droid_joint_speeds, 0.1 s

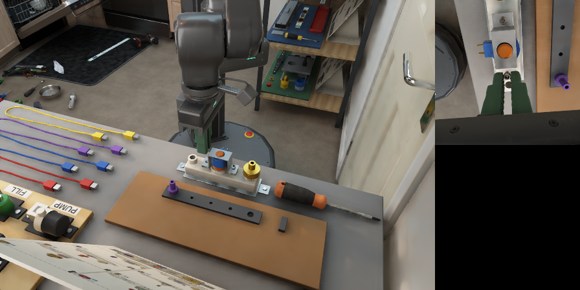R joints 17 51 74 0 55 112, 587 -233 86, 0 0 -100, 77 -64 0, 8. Torso joints 470. Camera 1055 -367 527, -70 24 -67, 33 94 0

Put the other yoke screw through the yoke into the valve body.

[0.01, 0.09, 0.01, 0.00, -0.10, -0.01, 0.94, 0.000]
